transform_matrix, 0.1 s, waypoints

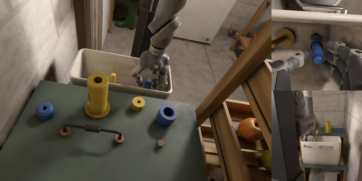R 455 114 843, -2 4 -100, -28 96 4, 41, tips 0 -32 175, 30 29 177, 0 32 178, -30 29 177. Camera 980 145 1392, -64 -9 -76, -34 92 17
matrix: -0.959 -0.283 -0.016 0.455 -0.284 0.958 0.036 0.114 0.005 0.039 -0.999 0.843; gripper: 0.041; thumb: 0.000 -0.032 0.175; index: 0.030 0.029 0.177; middle: 0.000 0.032 0.178; ring: -0.030 0.029 0.177

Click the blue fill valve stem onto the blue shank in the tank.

matrix: -0.959 -0.283 -0.016 0.455 -0.284 0.958 0.036 0.114 0.005 0.039 -0.999 0.845; gripper: 0.043; thumb: 0.000 -0.034 0.175; index: 0.030 0.032 0.178; middle: 0.000 0.033 0.178; ring: -0.030 0.032 0.178
